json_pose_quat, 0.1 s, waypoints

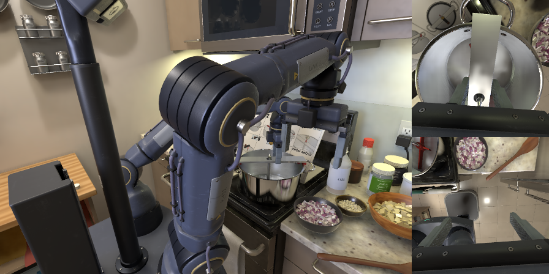R 332 -299 343, 0 0 -100, 0 -100 0, 110. L 586 -64 153, 0 0 -100, -71 -71 0, 42. Base. Camera -145 -499 585, 59 71 -37, 75 -65 -5
{"right": {"position": [0.332, -0.299, 0.343], "rotation": [0.001, -1.000, 0.000, 0.001], "gripper": 0.110}, "left": {"position": [0.586, -0.064, 0.153], "rotation": [0.001, -0.924, 0.383, 0.002], "gripper": 0.042}, "base": [0.000, 0.000, 0.000]}

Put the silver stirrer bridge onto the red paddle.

{"right": {"position": [0.331, -0.299, 0.344]}, "left": {"position": [0.586, -0.064, 0.144], "rotation": [0.002, -0.924, 0.383, 0.003], "gripper": 0.032}}
